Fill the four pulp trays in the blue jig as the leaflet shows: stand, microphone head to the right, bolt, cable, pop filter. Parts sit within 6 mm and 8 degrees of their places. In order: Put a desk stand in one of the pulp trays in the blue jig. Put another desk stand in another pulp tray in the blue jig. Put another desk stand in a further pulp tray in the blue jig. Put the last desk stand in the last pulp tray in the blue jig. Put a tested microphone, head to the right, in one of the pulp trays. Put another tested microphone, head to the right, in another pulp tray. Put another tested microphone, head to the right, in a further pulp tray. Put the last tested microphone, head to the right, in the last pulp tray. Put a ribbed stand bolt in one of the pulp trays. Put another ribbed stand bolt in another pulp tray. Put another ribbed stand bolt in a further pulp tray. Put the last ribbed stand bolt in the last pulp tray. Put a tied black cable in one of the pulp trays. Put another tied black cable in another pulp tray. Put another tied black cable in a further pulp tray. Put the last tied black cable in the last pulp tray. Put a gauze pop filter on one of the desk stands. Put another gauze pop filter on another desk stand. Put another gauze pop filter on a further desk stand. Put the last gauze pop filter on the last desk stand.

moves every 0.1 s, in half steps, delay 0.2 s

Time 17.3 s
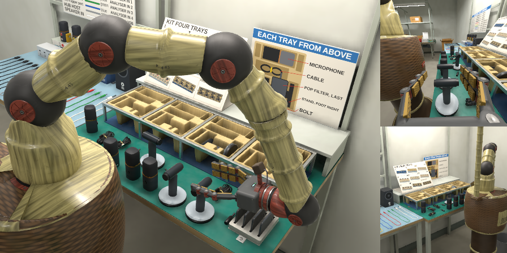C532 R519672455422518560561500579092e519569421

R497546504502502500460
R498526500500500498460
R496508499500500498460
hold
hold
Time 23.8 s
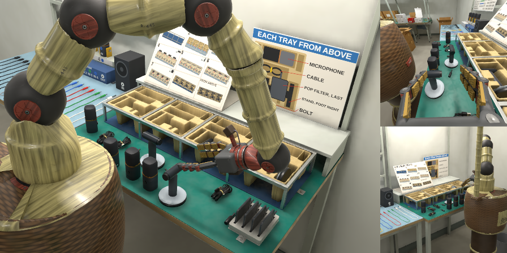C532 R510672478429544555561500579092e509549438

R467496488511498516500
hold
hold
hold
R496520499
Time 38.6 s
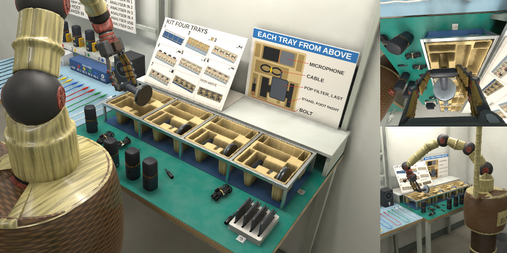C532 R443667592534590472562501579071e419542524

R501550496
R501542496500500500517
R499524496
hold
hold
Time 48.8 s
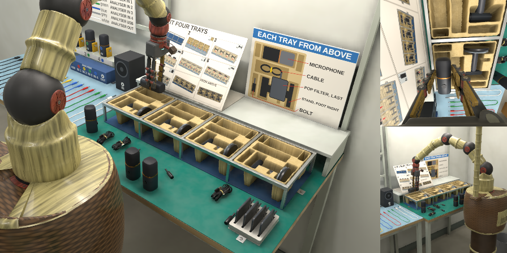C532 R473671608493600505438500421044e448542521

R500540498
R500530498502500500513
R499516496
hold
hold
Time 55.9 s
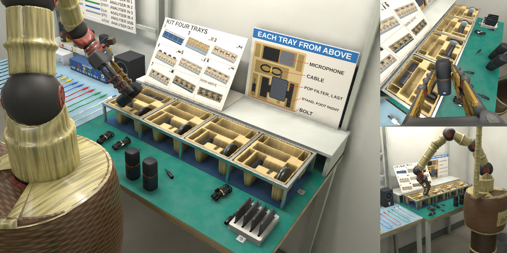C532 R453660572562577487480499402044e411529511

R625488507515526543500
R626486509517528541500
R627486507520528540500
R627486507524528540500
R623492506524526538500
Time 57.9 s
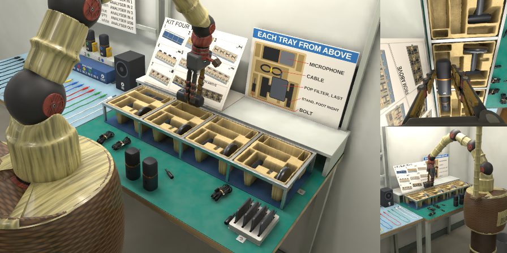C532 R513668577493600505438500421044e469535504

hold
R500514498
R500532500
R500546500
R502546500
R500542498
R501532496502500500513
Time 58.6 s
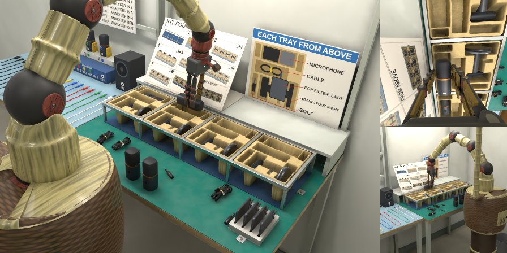C532 R513673577493600505438499421044e470539507

R500516498
hold
hold
hold
R499498496
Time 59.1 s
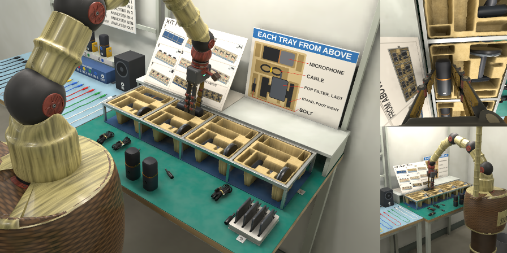C532 R513682578493600505438500421044e472543509

hold
hold
R501494496
R499474496497500495500
R494452489494500489505
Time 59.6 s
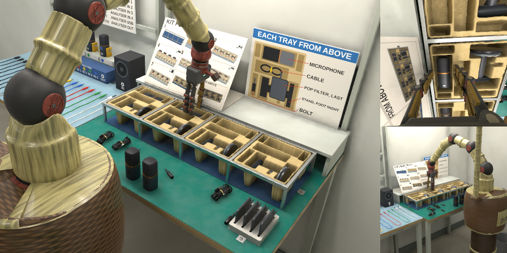C532 R513682578493600505438500421057e472543508

R472440463482500477500
R447450428469500464500
R426468407463502455500
R420484397462502451500
R419494393460502451500
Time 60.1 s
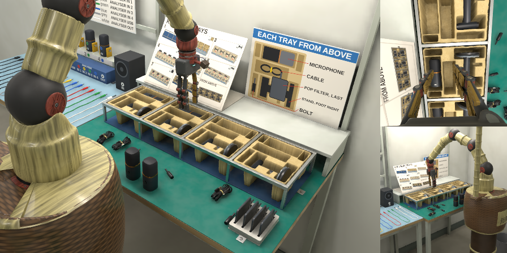C532 R508673571507600494438500421057e462534506

R421496393460502451500
R421496391458502450500
R419494391458502450500
R419492391458502450500
R419492391460502451500
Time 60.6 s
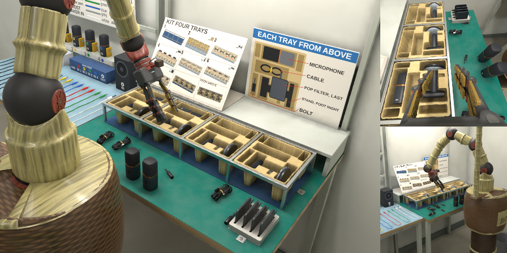C532 R488670545547580463438500422062e439530509

R417494389460504451500
R417494389460504451500
R421498393459504453500
R427506403463504457500
R450522433472502471500
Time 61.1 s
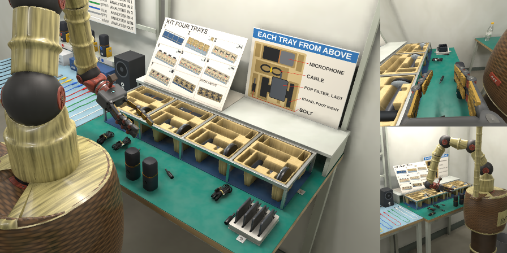C532 R465668516574532440437501422062e417545520

R476534463486502486500
R494526485495502495500
hold
R501500496
R499498496
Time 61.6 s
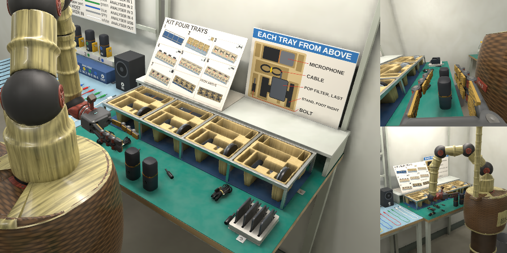C532 R456674505577508437436500423062e406565528

hold
hold
R503520496
R503542496
R503556494
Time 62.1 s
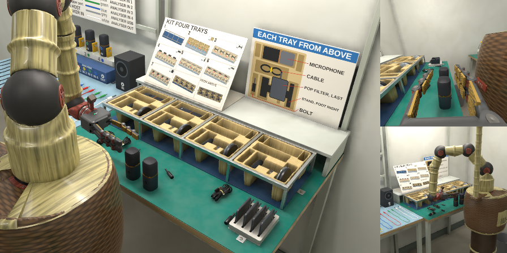C532 R456674504577509436436500423062e405565528

R500556498
R501554496
R501544496502500500460
R501526496502500500460
R500508498502500502460
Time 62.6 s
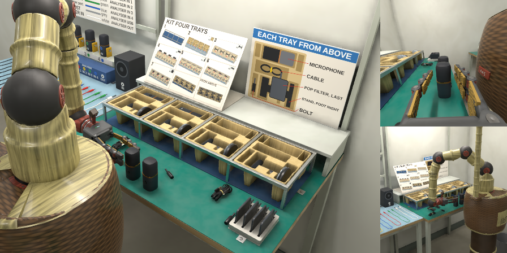C532 R456687504577508436436500423062e405578531

hold
R500496498500500500460
R500496498500500500460
R500498498500500500460
R501498496500500500490
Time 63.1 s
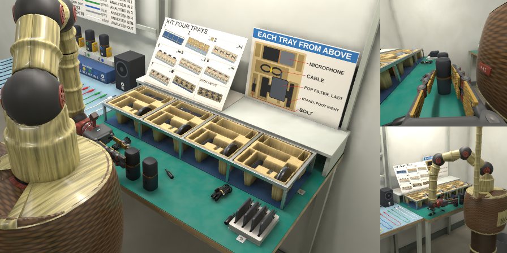C532 R456691504576509436436500423045e405581532

R501498496500500500490
R501496496500500500490
R501494496
R501472496502500502500
R500446498505500505500
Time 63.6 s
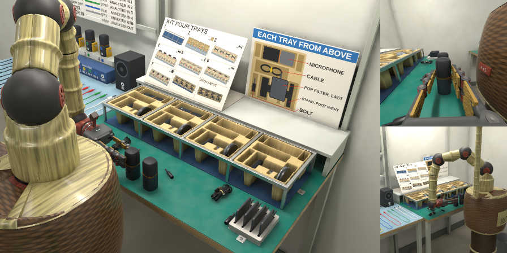C532 R456691504576509436436500423044e405581532

R502410500509500510500
R508384501512500512500
R525376510517500519500
R544384517522500526500
R574412531527500533500
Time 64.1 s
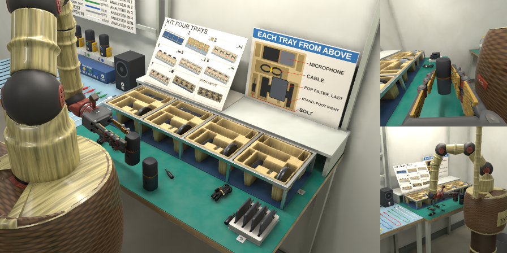C532 R458672504576520438437500423044e407560526

R601442541532500538500
R617474550532500540500
R623496553532498540500
R623510555532498538500
R621514553533496536500
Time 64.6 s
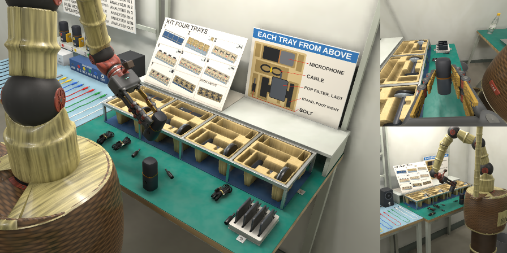C532 R480657514563558447436499423044e427526504

R621514553534496536500
R623512553534496538500
R625512551534498538500
R625512551532498538500
R625514551533498536500
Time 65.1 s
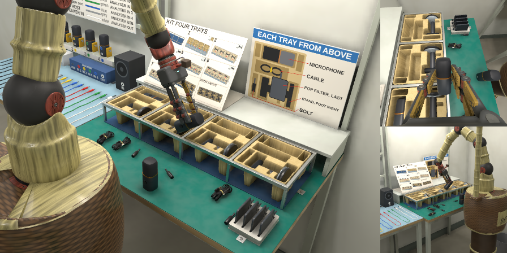C532 R510662527538587468437499422044e450519493

R625514551533498536500
R621514551533498536500
R616512548533498536500
R593510538528498529500
R566506527519500519500
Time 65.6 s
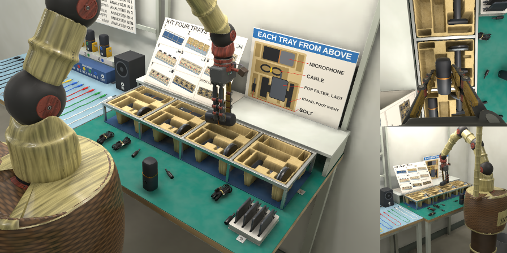C532 R541667541506600494438498421044e476527490

R532500514511500508500
hold
R496496501
hold
hold
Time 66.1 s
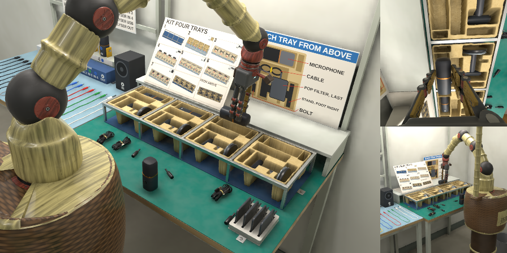C532 R553668546493600505439500421044e489537489

hold
hold
R498496500
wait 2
R497512504
R497530506
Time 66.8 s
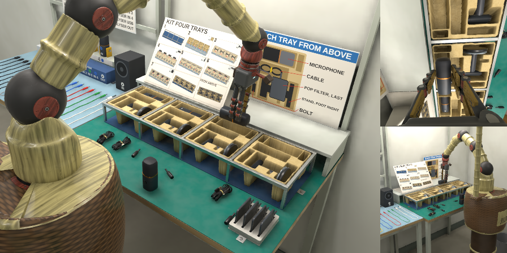C532 R553669546493600505439500421044e489538489

R497546506
R499546504
R498540500
R496534497502500500513
R496516497
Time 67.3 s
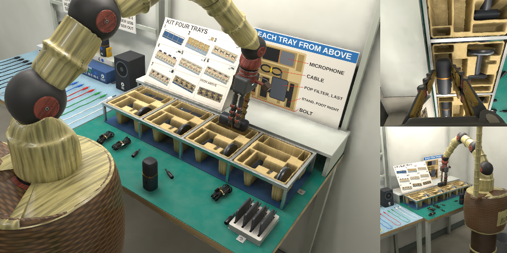C532 R553677547493600505439500421044e492543492

hold
R498498500
hold
hold
hold
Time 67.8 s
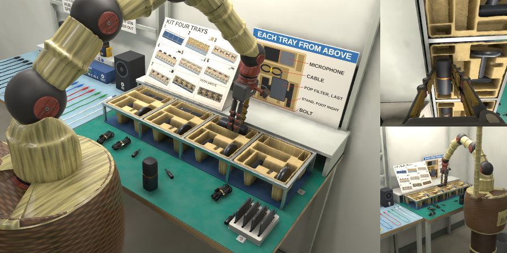C532 R553682547493600506439500421046e493546492

hold
R496494497
R496472497497500495500
R489448492492500488505
R458438471480502474500
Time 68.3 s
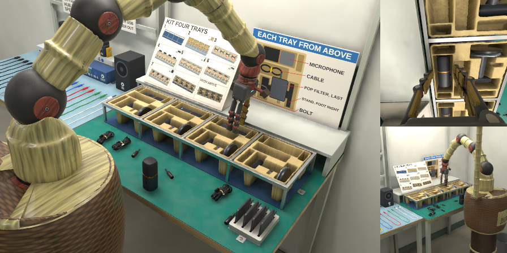C532 R553682547493600506439500421057e493546492

R420450446470502462500
R392470429463502455500
R385484424459502453500
R384496420459502453500
R386496420460502451500
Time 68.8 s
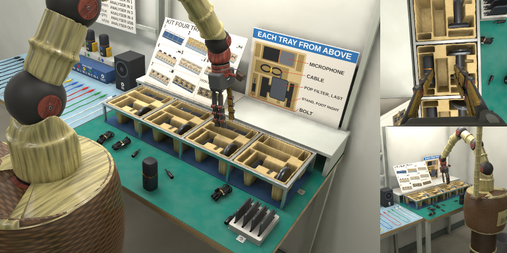C532 R537671536520597484438500422061e475530492

R386496418460504451500
R386494418459504453500
R388494416459504453500
R388494416459502453500
R386494416457502452500
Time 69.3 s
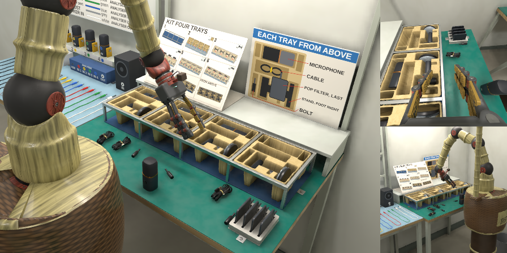C532 R508670516556569454436500423062e451528500

R384494416457504452500
R388496416459504453500
R397502424463504457500
R428520445474504471500
R465536470486504486500
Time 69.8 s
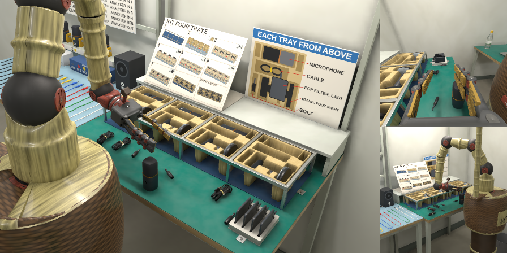C532 R480669496575523438436501423062e429547518

R490528484
R499512492
R500498498500500500500
R498498498
R498502498
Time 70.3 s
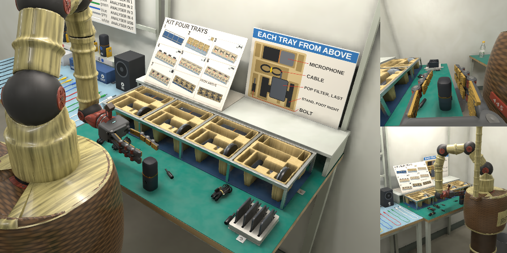C532 R473674491575509435435500424062e420564525

R498520500
R498540502
R496554501
R498556500
R500552498
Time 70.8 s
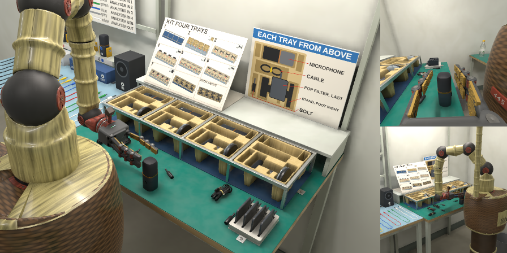C532 R472678491575509435435500424062e420568527

R501544496502500500460
R501526496502500500460
R501508496502500502460
hold
R501496496500500500500
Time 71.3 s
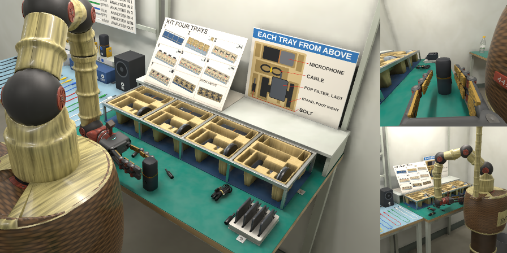C532 R472691492575508435435500424062e420581530

hold
R500498498500500500460
R500496498500500500460
R498496498500500500490
R498496498500500500490
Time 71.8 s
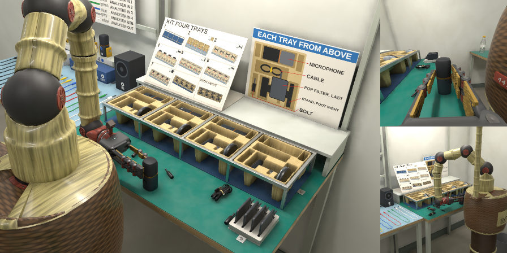C532 R472691491575509435435500424045e420580530

R500498498500500500490
hold
R500494498
R500474498502500502500
R502448498505500505500
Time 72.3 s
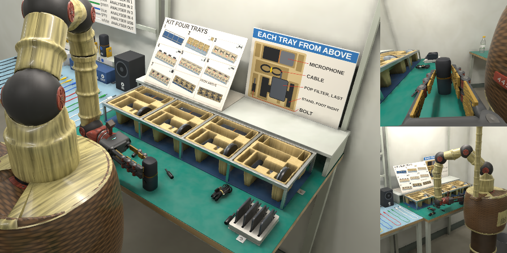C532 R472691491575509435434500424044e420580530

R504414499511500510500
R512392498515500517500
R538386504520500524500
R567398511524500528500
R598428518525500531500
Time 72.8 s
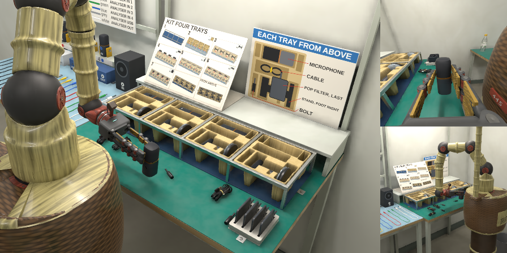C532 R474673492574522437435500424044e421559523

R616458521527498531500
R626478523527498531500
R626486525527498531500
R628488525527496531500
R628488525528496529500
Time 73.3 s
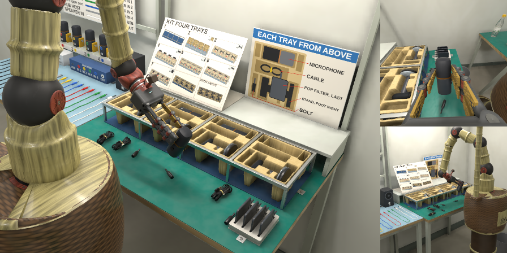C532 R500661497563556446435499424044e440527499

R630486524528496529500
R630488524527498531500
R630488524527498531500
R630488524527498531500
R630488524528498529500
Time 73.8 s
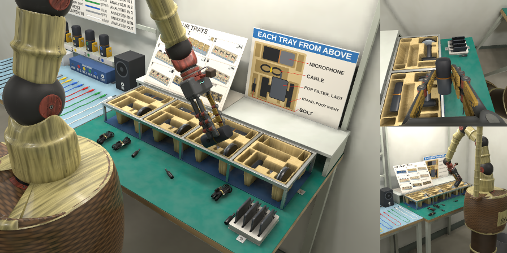C532 R532659503543582463436499423044e459518483

R630488522528498529500
R630488522527498531500
R628486521527498531500
R626488523527498531500
R622494522528498529500
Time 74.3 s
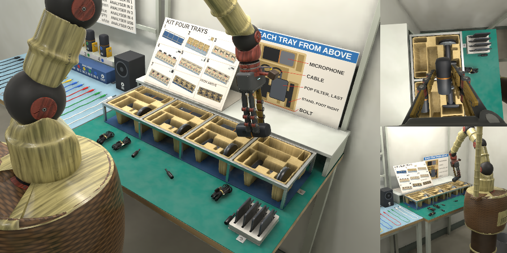C532 R564658509517597484437498422044e481522476

R608518520526498527500
R586546517521498522500
R549558510512500512500
R517550505506500503500
R498526502
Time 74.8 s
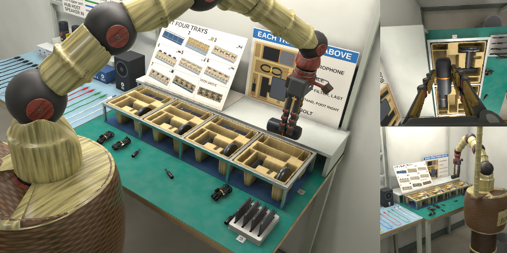C532 R592663515493600504439499421044e507546473

R492506499
hold
hold
hold
hold
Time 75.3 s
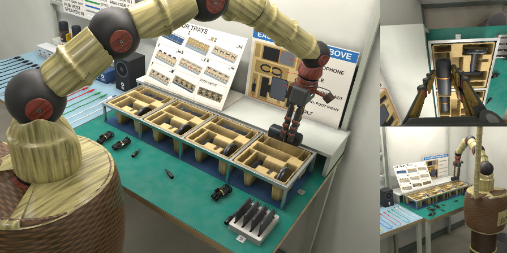C532 R593668515493600505439500421044e510552473

R494494499
hold
hold
R496494499
hold
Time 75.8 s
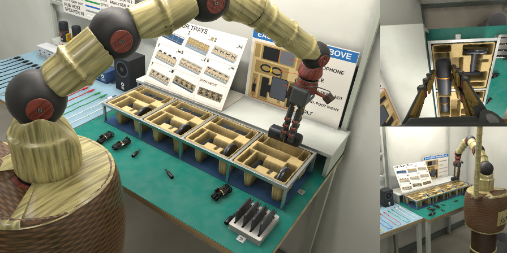C532 R593668515493600505439500421044e510552473

hold
R495512503
R497530508
R497546508
R499544504
R496540499
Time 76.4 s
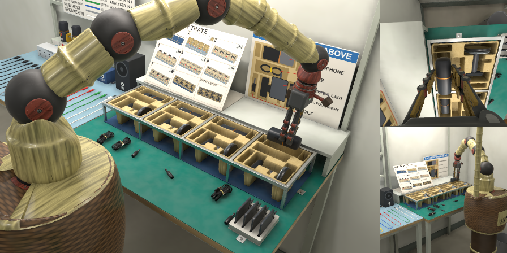C532 R593673516493600505439499421044e511554474

R496532499500500498513
R496516499
hold
hold
hold
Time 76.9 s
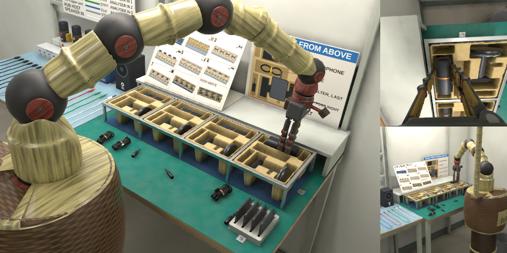C532 R593682516493600505439500421044e513560475

hold
hold
hold
R496492499
R496472499
R491454492500502500509
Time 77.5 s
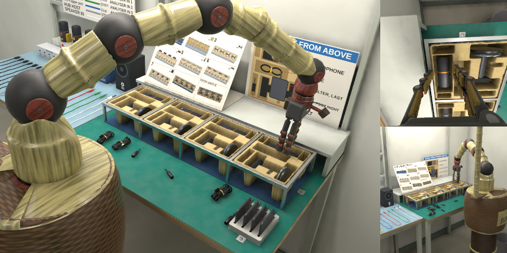C532 R593682516493600505439500421057e513560475

R469448466500504498500
R442460437498504498500
R423480416498504498500
R414500410496506497500
R412514406
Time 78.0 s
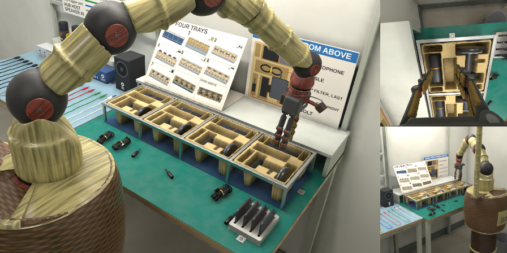C532 R585673508495600505437501422066e508548471

R412514406496504499500
R414512407496506499500
R412512406496506499500
R410512406496506499500
R410514406496506497500
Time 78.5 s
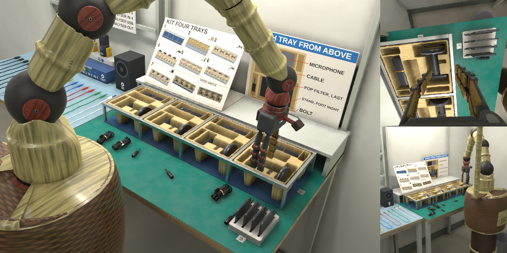C532 R564677484498600504433501426066e498531460

R412514406496506497500
R416518409496504499500
R426540421496504499500
R442562437496504499500
R465566466
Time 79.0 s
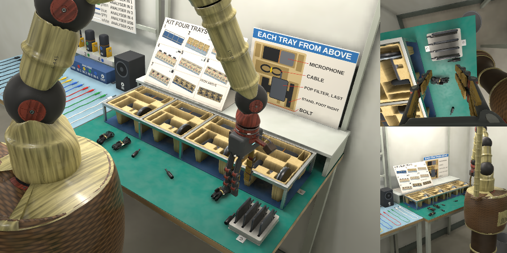C532 R542682461500600502430501429066e489523449

R486552487
R496526499
R496506499
hold
hold
